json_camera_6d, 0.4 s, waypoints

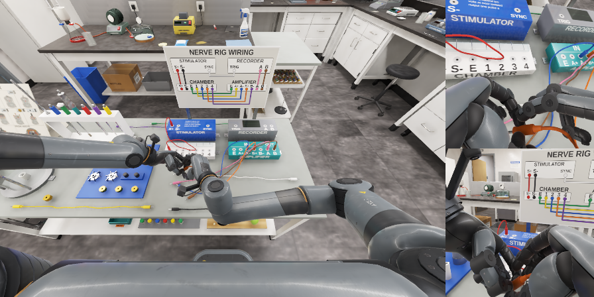R -140 76 588, -62 26 74, 5 -93 37, 27, tips 17 25 123, 26 69 124, 6 69 125, -13 40 67. L -148 88 608, 69 69 22, -2 32 -95, 0, tips 17 -35 107, 25 -55 109, 6 -45 64, -14 -42 56. Base. Head 0 52. Camera 662, 0 -62 -79
{"right": {"position": [-0.140, 0.076, 0.588], "rotation": [-0.785, -0.268, -0.559, 0.051, -0.927, 0.373], "gripper": 0.027, "thumb": [0.017, 0.025, 0.123], "index": [0.026, 0.069, 0.124], "middle": [0.006, 0.069, 0.125], "ring": [-0.013, 0.040, 0.067]}, "left": {"position": [-0.148, 0.088, 0.608], "rotation": [0.727, -0.645, -0.236, -0.023, 0.321, -0.947], "gripper": 0.000, "thumb": [0.017, -0.035, 0.107], "index": [0.025, -0.055, 0.109], "middle": [0.006, -0.045, 0.064], "ring": [-0.014, -0.042, 0.056]}, "base": [0.000, 0.000, 0.000], "head": [0.000, 0.907]}

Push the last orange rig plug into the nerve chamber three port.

{"right": {"position": [-0.139, 0.077, 0.588], "rotation": [-0.785, -0.268, -0.559, 0.052, -0.927, 0.372], "gripper": 0.014, "thumb": [0.017, 0.031, 0.124], "index": [0.025, 0.061, 0.125], "middle": [0.006, 0.060, 0.125], "ring": [-0.013, 0.040, 0.066]}, "left": {"position": [-0.148, 0.089, 0.608], "rotation": [0.726, -0.646, -0.234, -0.021, 0.319, -0.948], "gripper": 0.000, "thumb": [0.020, -0.044, 0.103], "index": [0.024, -0.045, 0.102], "middle": [0.006, -0.045, 0.064], "ring": [-0.013, -0.042, 0.057]}, "base": [0.000, 0.000, 0.000], "head": [0.000, 0.907]}
